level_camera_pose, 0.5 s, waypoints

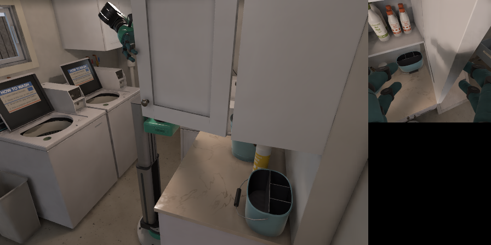R -161 164 947, 64 56 -53, -64 0 -77, 100, tips 19 -58 146, 18 58 146, -18 58 147, -18 -58 147. Camera 909, 0 45 89, 100 1 0
R460541487564556447436500423100t500500500i500500500m500500500r500500500

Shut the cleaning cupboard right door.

R474541504567559454444500417101t500499500
